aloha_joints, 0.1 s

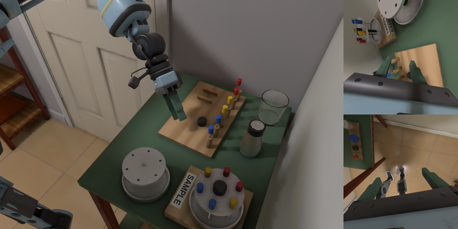R joints 20 -1 -15 114 0 -115 15, 359 -166 764, 0 0 -100, 0 -100 0, 110. L joints 135 59 -144 107 -58 16 47, 527 275 945, 44 -53 -73, -33 66 -68, 49. Torso joints 464. Base. Camera 564 -220 1474, -8 68 -73, 99 10 -1
[2.360, 1.035, -2.512, 1.869, -1.018, 0.271, 0.814, 0.45, 0.352, -0.010, -0.263, 1.985, -0.006, -2.005, 0.260, 1.00, 0.464, 0.000, 0.000, 0.000]

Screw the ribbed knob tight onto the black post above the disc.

[2.335, 0.886, -2.432, 1.658, -1.079, 0.593, 0.963, 0.45, 0.358, -0.011, -0.262, 1.993, -0.006, -2.013, 0.260, 1.00, 0.462, 0.000, 0.000, 0.000]
